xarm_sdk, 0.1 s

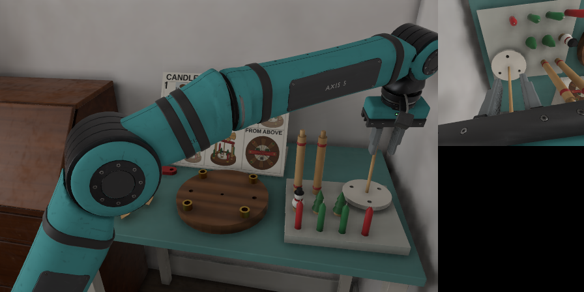R 872 -327 1012, 14 12 -98, -63 77 0, 30. Camera 151 -529 1394, 63 61 -48, 68 -73 -4
arm.set_servo_cartesian([872.3, -327.1, 1011.7, 179.9, 10.9, -140.7])
arm.set_gripper_position(228)

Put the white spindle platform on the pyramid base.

arm.set_servo_cartesian([910.0, -317.6, 1002.4, 180.1, 11.9, -137.7])
